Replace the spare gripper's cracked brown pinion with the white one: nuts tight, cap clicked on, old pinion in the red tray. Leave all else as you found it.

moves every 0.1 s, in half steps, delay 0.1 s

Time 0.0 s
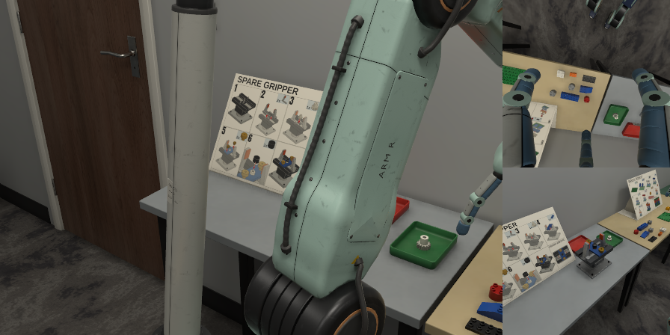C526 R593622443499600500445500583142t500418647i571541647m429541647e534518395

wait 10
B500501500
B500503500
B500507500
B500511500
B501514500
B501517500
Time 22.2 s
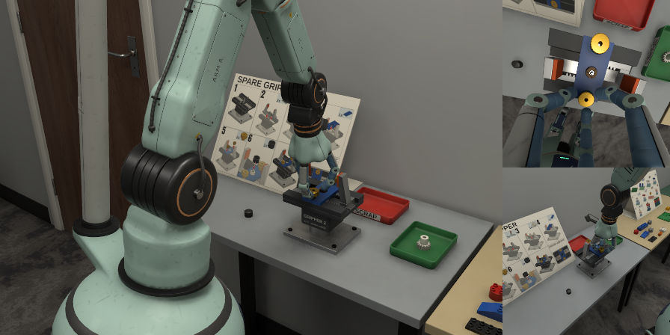C526 R525656541510599513548507412032t500476647i521512647m479512646e489523491

R500508500511616515500
R500508500511610515500
R500504500508568510500
R500502500503524503500
R500500500
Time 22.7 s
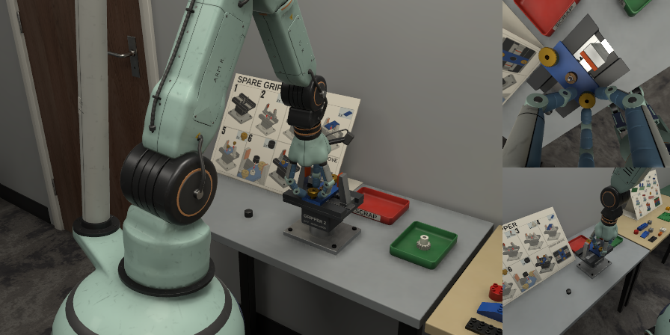C526 R525657541510599513465516408032t500476647i521512647m479512646e489524492

hold
Rt500506499i496498500m503498500
R500500500500498500500
R499500498499494498500t500506500i496498500m503498500
R499500498497486499500t500504500i496497500m504498500
R498500501497472497500t500499500i500500499m504498500
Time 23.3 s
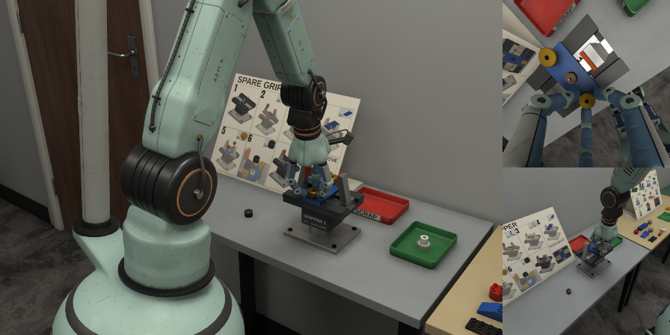C526 R525657541510599513466516407026t500481646i518511647m481511646e489524492

R500500500493436492500i500500499m504498500
R500500500489404487500t500507497i492495496m506497497
R500500500489388485500t500514495i485490493m512494494
R500500500489386485500t500517493i479487489m519491489
R500500500488386483500
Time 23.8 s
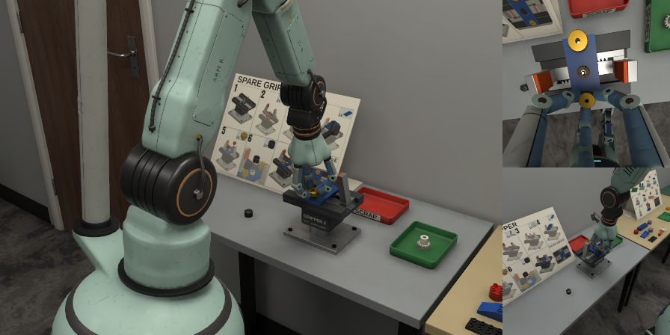C526 R524657541510599513523510403023t500481646i517511646m483509647e489524492

R500500500486384484500m519491489
R502500499486384484500
R502500499489386485500i481487488
R502500499489384485500
R503500501488384483500
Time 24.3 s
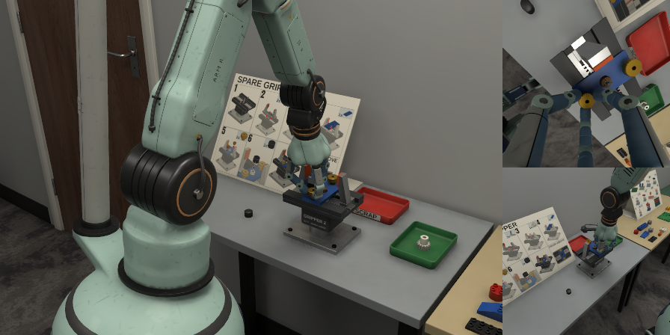C526 R524657540510599513599492486021t500483646i516511647m483508646e489524492

R503500501488382483500
R503498501488386483500
R503498501488388483500
R503500503488386483500
R503500503488384483500
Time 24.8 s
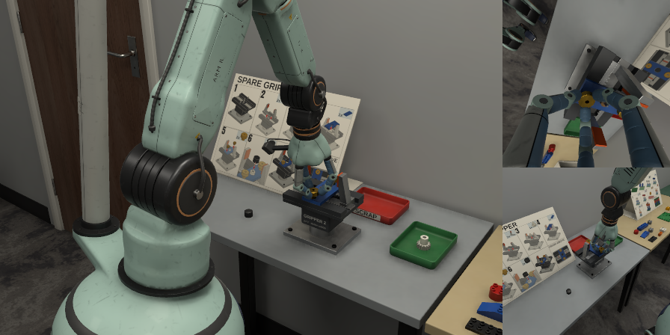C526 R524657540510599513565484574021t500483646i515511647m483508646e489524492

R501500504488384483500
R501500504488386483500i482488489m520492489
R501500504488384483500
R501500504488384483500
R501500504489386485500
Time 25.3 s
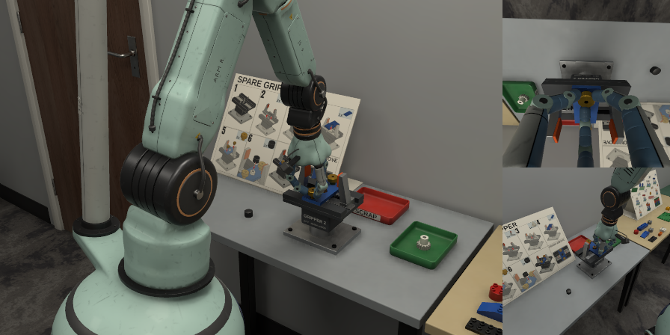C526 R524657540510599512451494587020t500482646i514510645m482508646e489524492

R501500504489386485500
R501500502490386482500i483490491m521493489
R499500503490386482500
R499500503488386483500
R499500503488384483500
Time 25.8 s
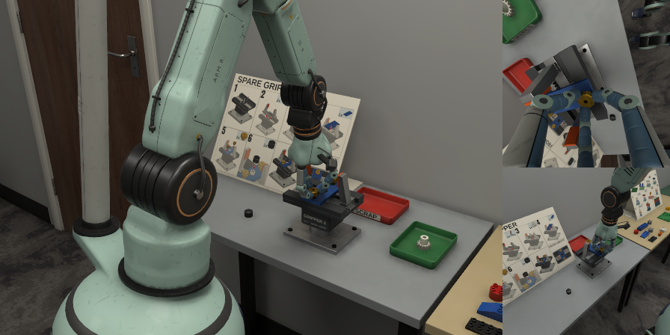C526 R525657540510599513401509508020t500482647i514510645m482508646e489524492

R499500503489392485500t499517491i483490491m520494489
R499500503493434492500
R499500503499476496500m519494491
hold
hold
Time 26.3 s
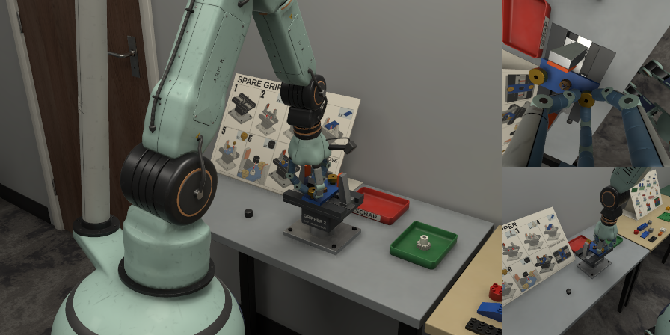C526 R525657540510599512429516431020t500482647i516509646m484508645e489524492

R500500500503512501500t500508496i490495496m509496496
R500498500504530505500t500499500i499500500m500499500
R500494500507564508500t500498500i502501500m498501500
R500492500513596513500t500496500i503503500m496502500
R498494501513614514500t500496500
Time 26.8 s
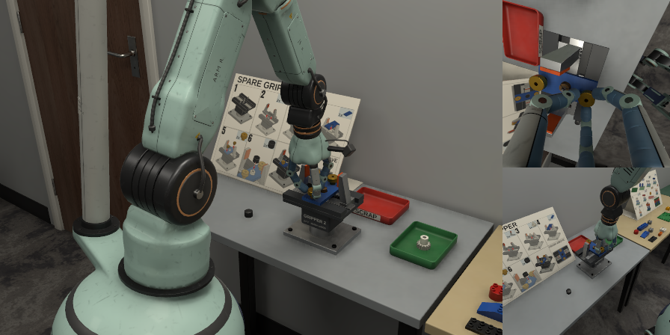C526 R525657540510599512415515450024t500480647i518509646m483510646e489524491

R500496500511614515500
R501498502511614515500t500498500
R500500500514616516500
R500500500514616516500m499501501
R500500500511614515500i501501501
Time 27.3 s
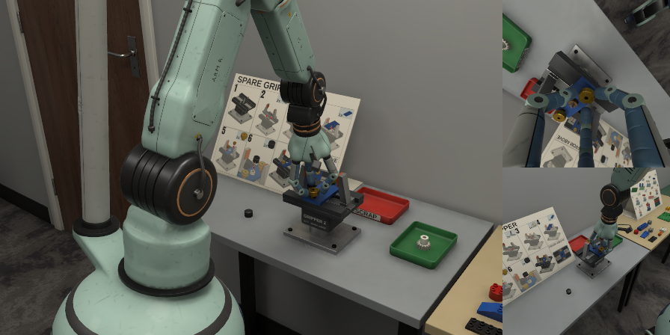C526 R524656541510599513416502554031t500476647i520511646m480511646e488523491

R500500500511614515500
R500500500514616516500
R500500500514618516500
R500500500511616515500
R500500500511614515500
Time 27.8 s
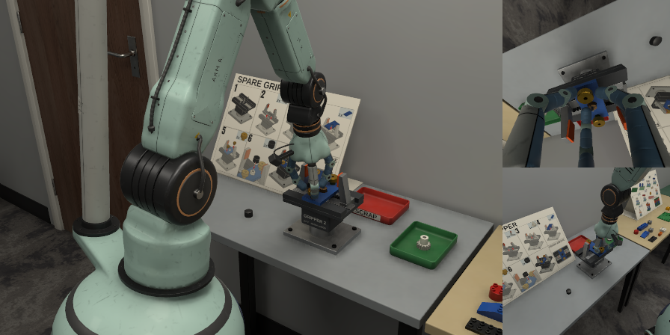C526 R525655540510599513509486599032t500476647i521512647m479512647e488523491

R500500500514616516500
R500500500514616516500
R500500500513616514500
R500500500511614515500
R500500500514616516500
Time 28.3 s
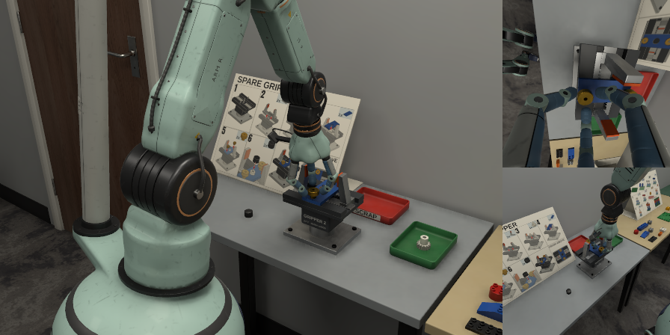C526 R525655540511599513592486535032t500476647i521512647m479512647e488523491

R500500500514616516500
R500500500511614515500
R500500500511614515500
R500502500513614514500
R500502500513616514500
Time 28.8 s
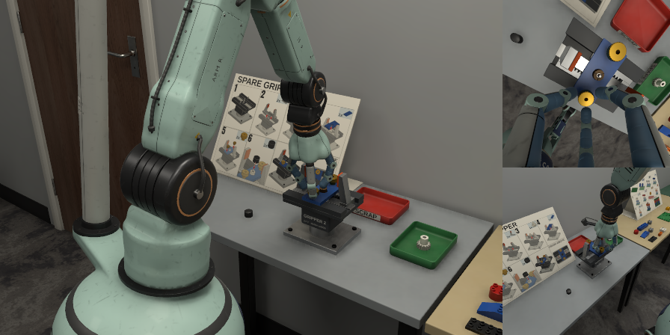C526 R525656540510599513574501433032t500476647i521512647m479512647e488523491

R500504500514616516500
R500506500512614517500
R500508500511606515500
R500506500507566508500
R500502500501524502500
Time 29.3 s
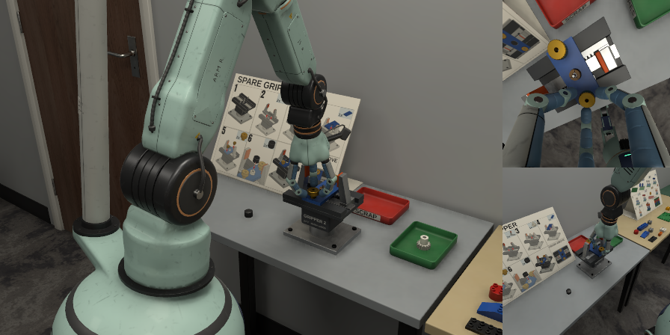C526 R525657541510599513485514402032t500476647i521512647m479512647e489524492

R500500500500504500500
hold
hold
R500500500500498500500t500506500i495497500m505497500
R500500500500494500500
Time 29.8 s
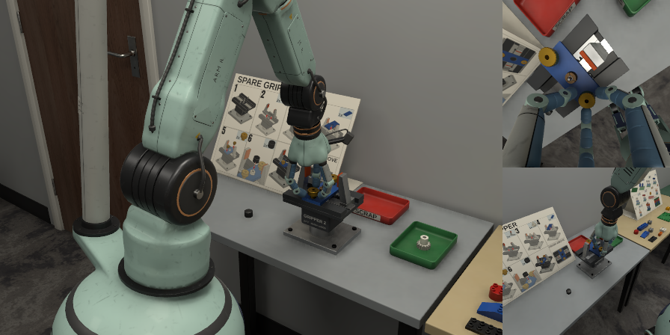C526 R525657541510599513466516407032t500476647i521512647m479512647e489524492

R500500500497486499500t500506500i495497500m505497500
R500500500496472495500t500506499i499499499
R500500500493438492500t500505498i494497497m506497497
R500500500489404487500t500510495i487492493m513494493
R500500500489388485500t500515492i481488489m520490489
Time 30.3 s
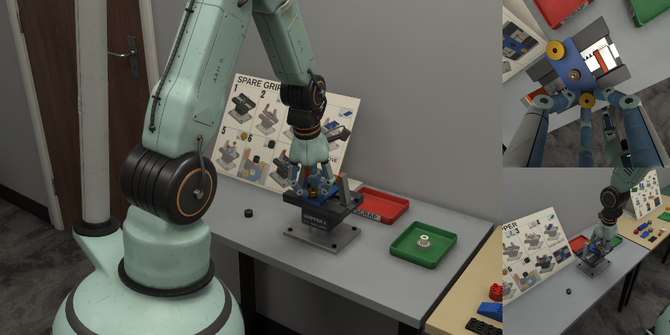C526 R525657541510599513483514402024t500482647i518511647m482510647e489524492

R500500500489386485500t500515492i481487488m521490488
R500500500489386485500
R502498499488384483500
R502498499488384483500m520490489
R503500501488386483500
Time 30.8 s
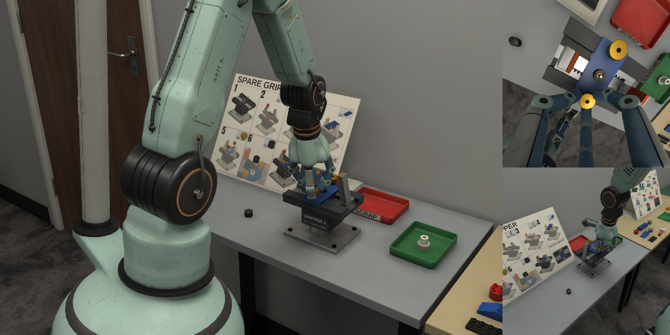C526 R524657540510599513585498447021t500483646i516510647m483509646e489524492

R503498501488386483500
R503498501488386483500
R503498501488386483500
R503498503488386483500
R503498503488384483500
